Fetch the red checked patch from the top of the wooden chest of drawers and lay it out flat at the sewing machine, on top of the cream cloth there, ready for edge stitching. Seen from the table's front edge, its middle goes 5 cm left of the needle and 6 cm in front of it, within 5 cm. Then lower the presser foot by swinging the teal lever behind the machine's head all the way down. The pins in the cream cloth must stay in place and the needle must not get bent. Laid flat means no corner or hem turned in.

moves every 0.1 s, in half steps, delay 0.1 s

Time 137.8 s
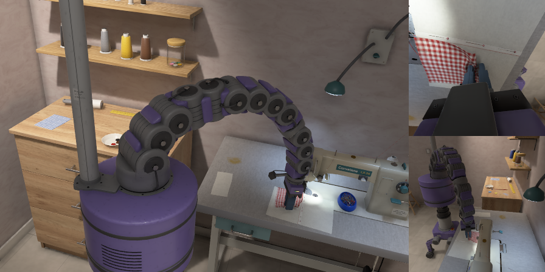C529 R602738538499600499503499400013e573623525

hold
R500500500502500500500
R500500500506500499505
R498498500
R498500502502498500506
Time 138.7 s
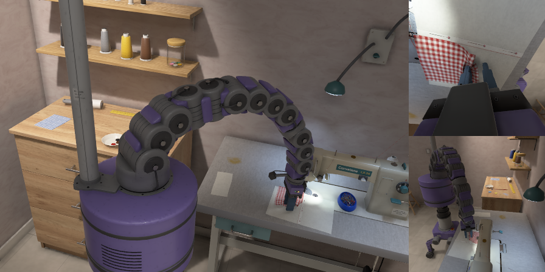C529 R602738538500600503504503400028e573623524

R496500502500498500500
hold
R498500500
hold
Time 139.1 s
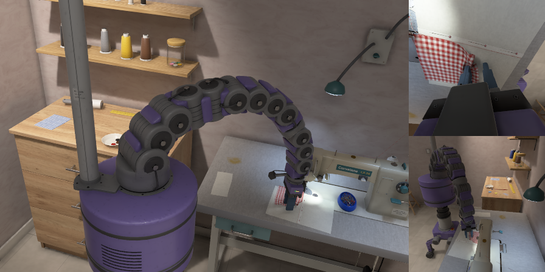C529 R602738539500600502505502400028e573623525

hold
R498500500500500500505
R498500500500498500500
R498498498502496500505
R498500498
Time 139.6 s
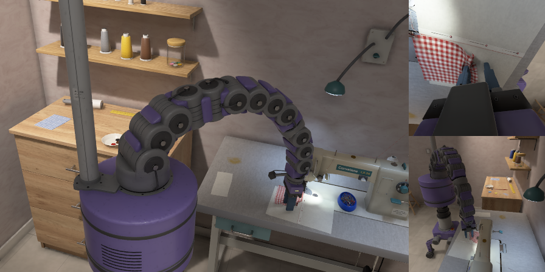C529 R602738539500600502506502400038e573623525

R498500498500498500505
R498500498500496500500
R498500498500496500500
R498500498500496500500
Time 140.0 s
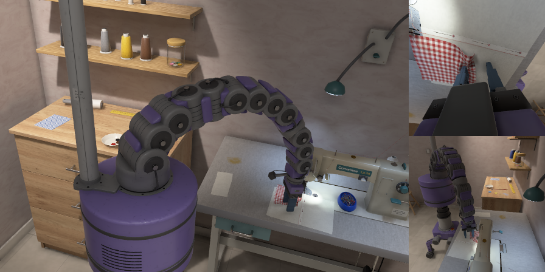C529 R602738539500600502508502400043e573623525

hold
hold
R500498498500500500505
hold
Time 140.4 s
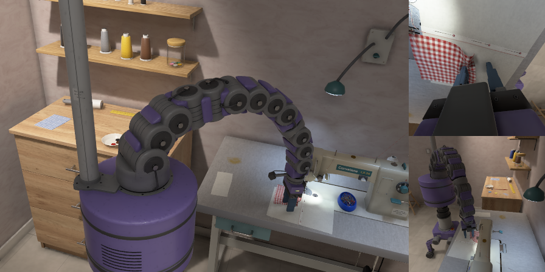C529 R602738539499600501509501400048e573623525

R498500500502498500505
hold
R500500500500500500504
R500500500500500500500
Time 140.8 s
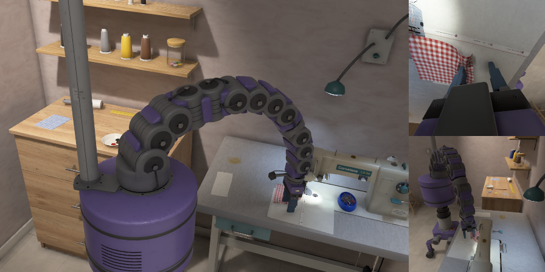C529 R602738539499600501510501401057e573623525

hold
R498500502500498500500
hold
hold
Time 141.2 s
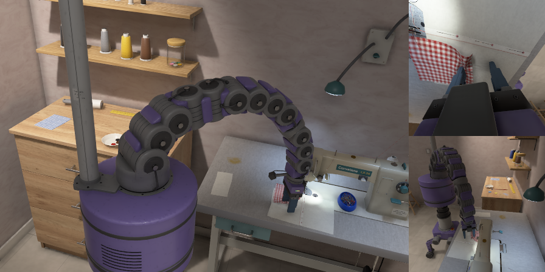C529 R602738539499600501511501401057e573623526

R500498500
R500488500498504498500
R500478500496508499495
R498474500498512500500
R498476498500514500494
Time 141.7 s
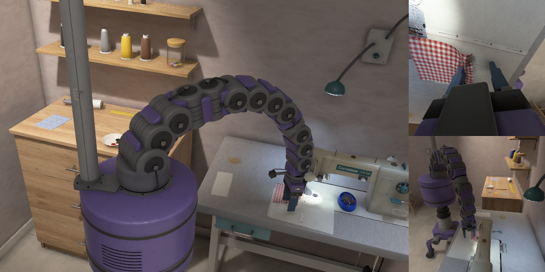C529 R602736539500600500507500400052e573621526

R498476498500516500500
R498476500500516500497
R498478500500514500500
R498482498500512500500
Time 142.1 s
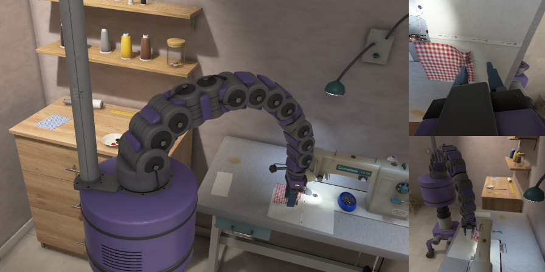C529 R602731540500600500495500400045e572617526

R498488496
R498494498500502500500
R498498498
hold
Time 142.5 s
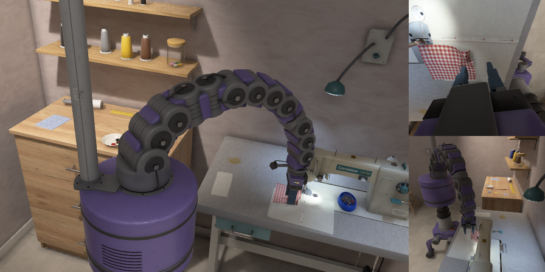C529 R602730540500600500490500400045e572616526

hold
hold
R500498504500488500503
R503498510500476500505
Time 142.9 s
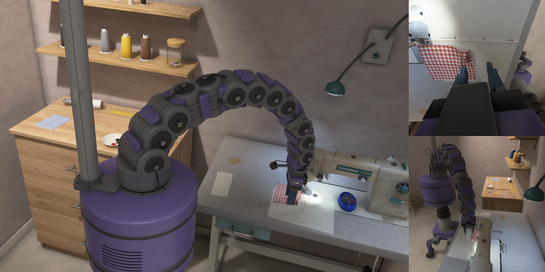C529 R602730540500600500494500400045e572616526

R504500514500468500500
R506500515500464500508
R506498515502462500500
R506498515502462500500
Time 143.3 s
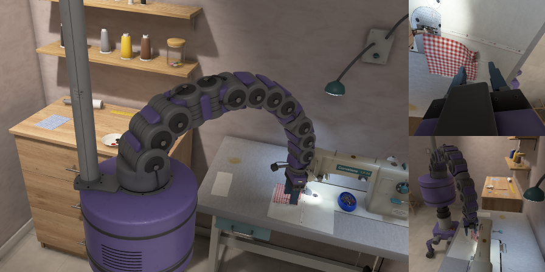C529 R604731543499600500521500402053e572618528

R506500513500464498500
R506502515500464498503
R504506514500462500500
R501510508500464500500
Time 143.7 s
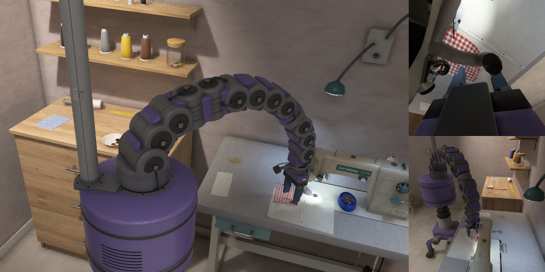C529 R605732547500600499548500412056e572620531

R500512502500470500500
R500510498500478500500
R498504498502488500500
hold
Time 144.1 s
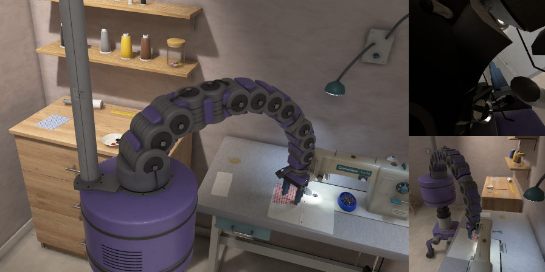C529 R606735547499600500562500422056e573623531

hold
hold
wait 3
R500500500
R498504500
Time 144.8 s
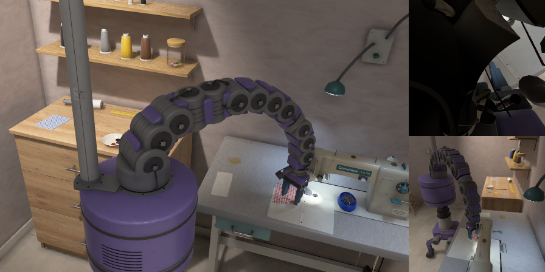C529 R606735547500600500562500422056e573623531

R498504500
R498502500
R498502498
R498504498
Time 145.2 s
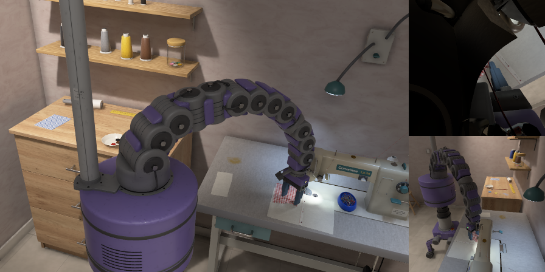C529 R606736547499600500562500422056e573625531

R498504500
R498504500
R496504499
R498504498
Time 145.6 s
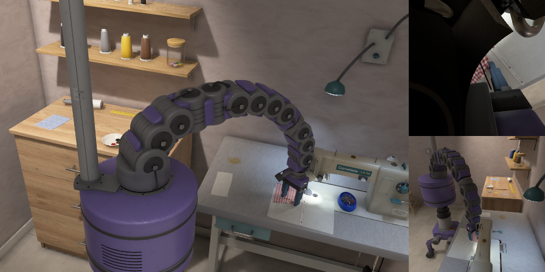C529 R606738548500600500562500422056e573626531

R498504498
R498504498
R498496498
hold
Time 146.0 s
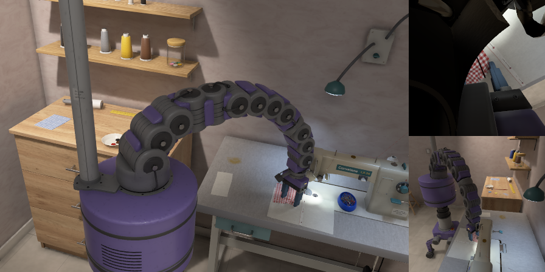C529 R606738548500600500562500422056e573626531

hold
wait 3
R498498498
R498500498498500498500
R498502498498502498504
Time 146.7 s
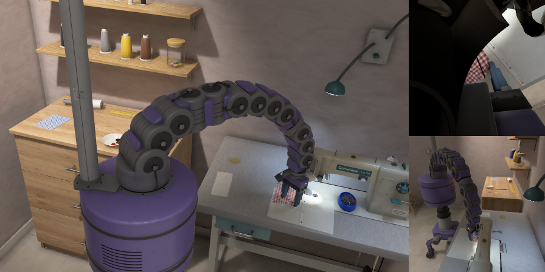C529 R606738548500600500562500422056e573626532

R500502496500504498500
R499502494500504500505
R499502492500504500500
R499500494500504498500
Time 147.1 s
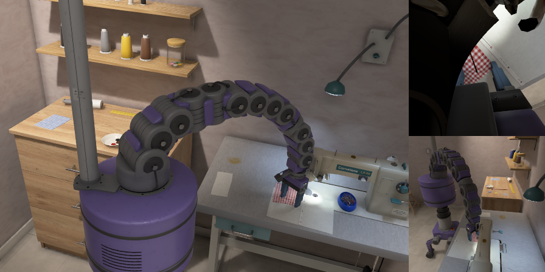C529 R606738547500600500560500420065e573626531

R499500494
hold
hold
R500502496498502500503
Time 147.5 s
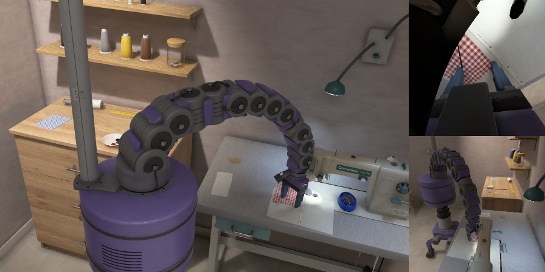C529 R606738547500600500559500419065e573626531

hold
R500500496500502498504
R499500494500504498500
R499500492498506500500
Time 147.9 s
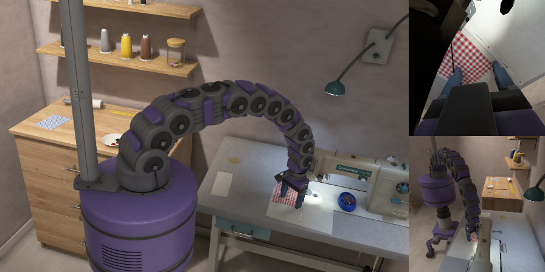C529 R606738546500600500558500418072e573626530

hold
R499502494500504498500
hold
hold
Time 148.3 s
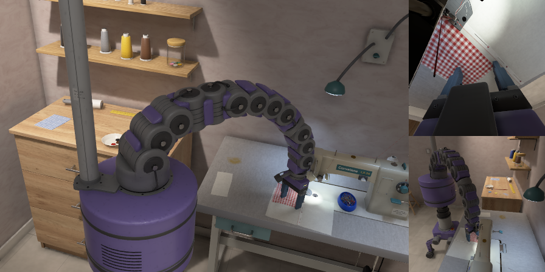C529 R606738545500600500555500417072e573626530

hold
R498486498498502500497
R496470499498506500504
R492468503500512498500
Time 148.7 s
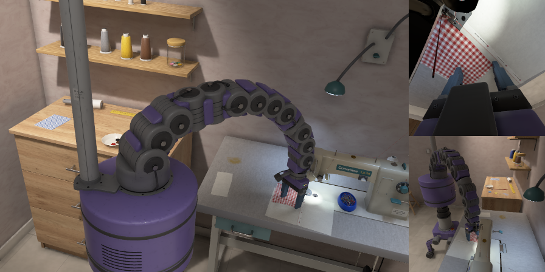C529 R605736545500600499554499416066e573624530

R489474505500518498496
R485478508500522500500
R483482508500522502496
R483482506500522500500
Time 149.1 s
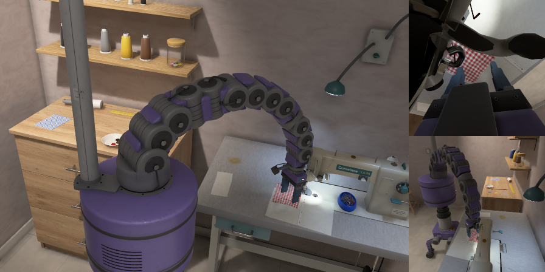C529 R603731547500600499540499408058e571619532

R485480506500524500495
R485478508500524500500
R485480508500522500500
R487482506500518500500
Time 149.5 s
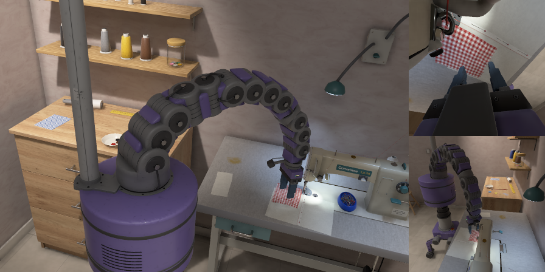C529 R600728549500600499523499403053e569615533

R490486503502514500500
R494492501500508500500
R496496499500504500497
hold
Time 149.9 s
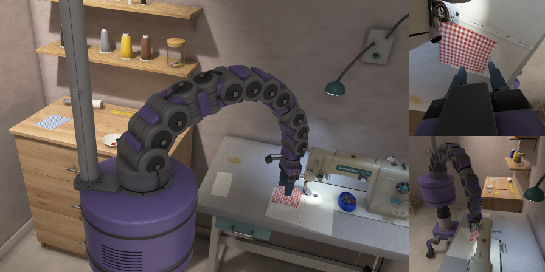C529 R599726550501600499516499401050e568613533

hold
hold
hold
R495488507500504496495
R494476515499510492486
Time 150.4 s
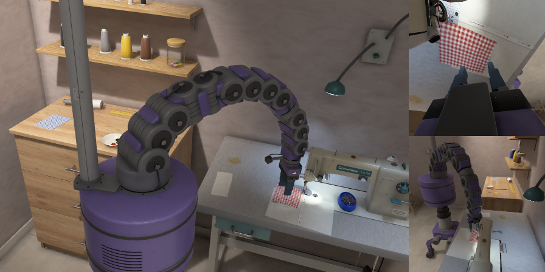C529 R599726550502600499515499401045e567612534

R491464521501516488500
R489458528502520484489
R492450535502524480500
R493450539500524480489
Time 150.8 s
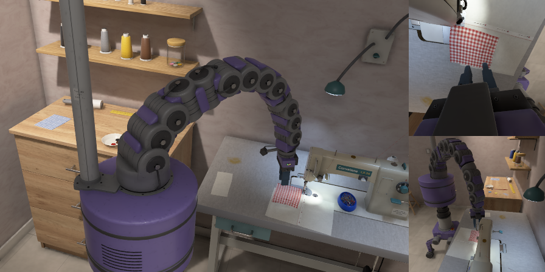C529 R597717557513599499499499400025e560604539

R499450544499522478500
R508450549499522474493
R515454553497520472500
R521458556495518472500
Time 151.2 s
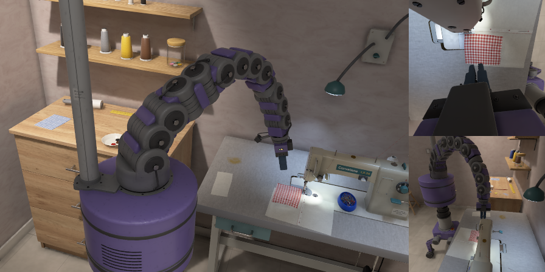C529 R599707568531595493483499401008e549599550

R521462554495516474500
R518466548497514476492
R515470538498510480500
R509478527498506486500
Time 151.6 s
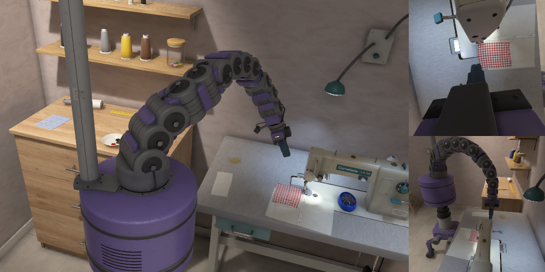C529 R603700579546588486473499404000e542602558

R506486513499504492500
hold
hold
hold
R514492502499500494500
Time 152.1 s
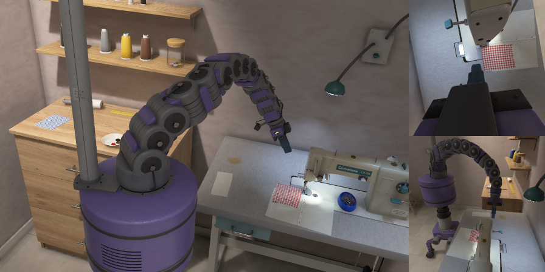C529 R604699580548586485471500404000e541603559

R533484506496498486500
R554478509493498479500
R566472512493498473500
R574468511492498469500
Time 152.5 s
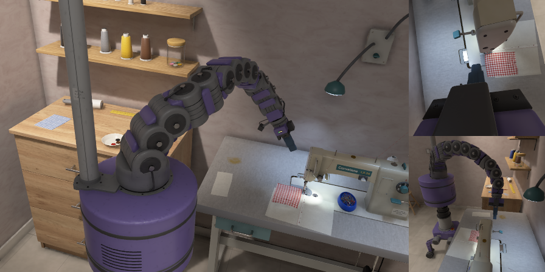C529 R613696582558579482472499404000e544609560

R574468513492498467500
R570472509492500471500
R561486503493500477500
R554498493496500480500
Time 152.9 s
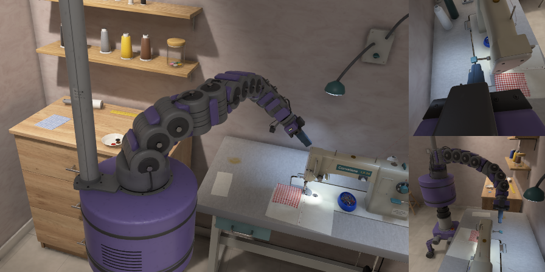C529 R629691585573564478472499404000e549621560

R543512491496498486500
R533514490
R521520489500500496500
R509518495
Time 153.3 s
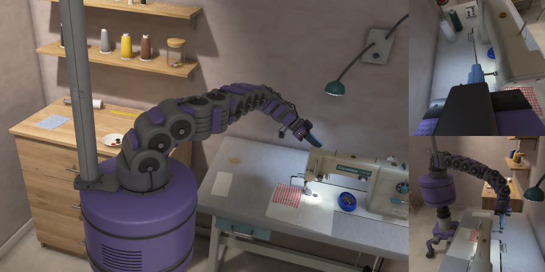C529 R638695584578558477472499404000e553631559

R500516500500498498500
R498518502
R498528502
R498532502
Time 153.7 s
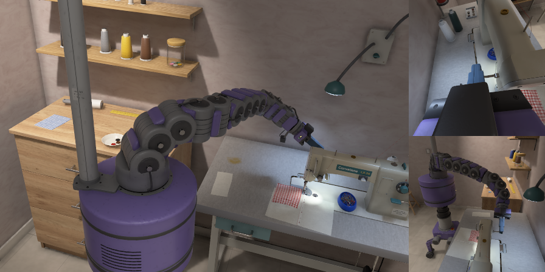C529 R639698584579556477473499404000e553635559

R498532500
R498524496
R497522490
R494518487e502502502
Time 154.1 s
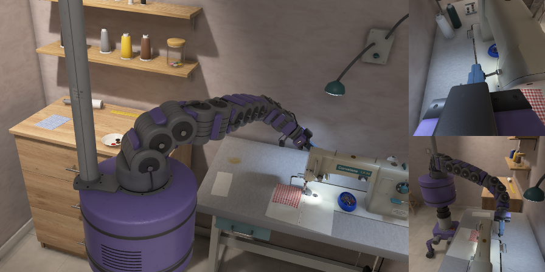C529 R639704584579557477473499404000e554640559

R494518483e502496502
R492514481e502496500
R493510479
R491508477
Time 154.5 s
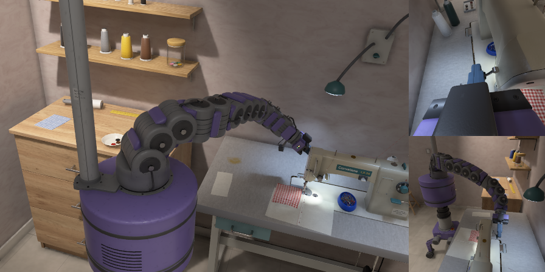C529 R638708580579557477473499404000e554638558

R492506481
R492508481
hold
hold
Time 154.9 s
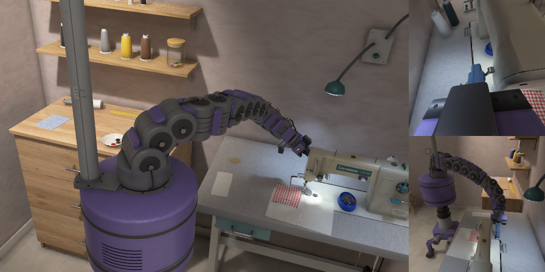C529 R638708580580556479474501403000e554637557

R484502498499506504500
R471496514499508506500
R444486523499504510500
R425470527501500512513
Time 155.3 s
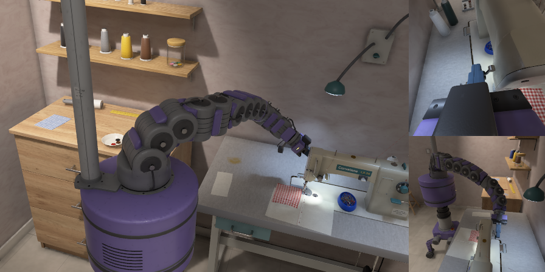C529 R635709581578559477472500404000e551634560

R414462523504502516500
R405462518504502520540
R403460512507500525540
R402460504508500529540
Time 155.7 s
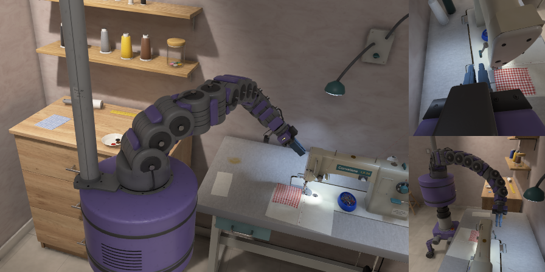C529 R616702585570568479472499404020e540616564

R405460500508502529540
R411464501510502529540
R432472500507500523540
R450480500504500518540
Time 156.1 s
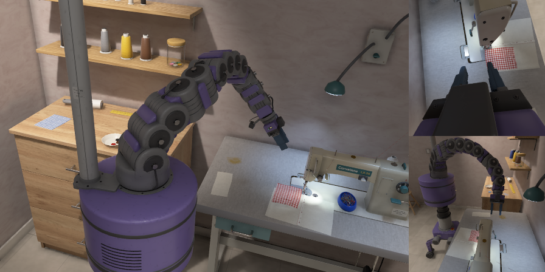C529 R597694585555582483471499404056e531598565

R472486501503500510533
hold
hold
hold
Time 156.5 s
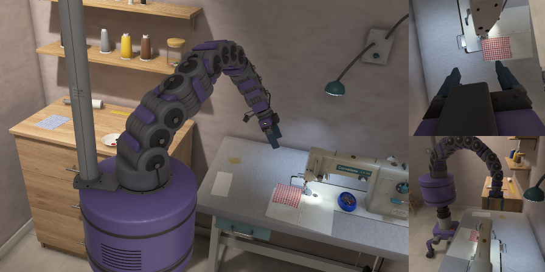C529 R592692586550585485472500404092e530595565

hold
hold
hold
hold
